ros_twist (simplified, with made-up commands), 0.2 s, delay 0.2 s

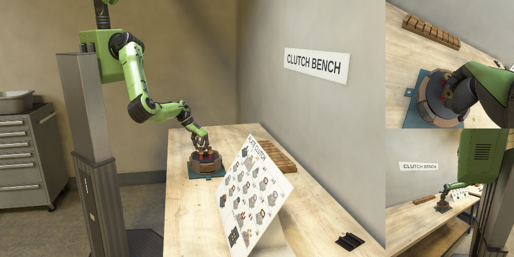R 269 -384 112, -3 8 -100, 46 -89 -8, 15, tips 16 34 123, 25 67 125, 5 61 124, -10 43 56. Base. Camera -658 -1280 646, 67 67 -32, 70 -71 -5

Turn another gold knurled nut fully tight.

twist: {linear: {x: 0.003, y: -0.001, z: -0.001}, angular: {x: 0.03, y: 0.00, z: -0.21}}
gripper: {position: 0.000}
thumb: {thumb_x: 0.000, thumb_y: 0.000, thumb_z: 0.000}
index: {index_x: 0.000, index_y: 0.000, index_z: 0.000}
middle: {middle_x: 0.000, middle_y: 0.000, middle_z: 0.000}
ring: {ring_x: 0.000, ring_y: 0.000, ring_z: 0.000}
cmd_vel: {linear: {x: 0.000, y: 0.000}, angular: {z: 0.00}}
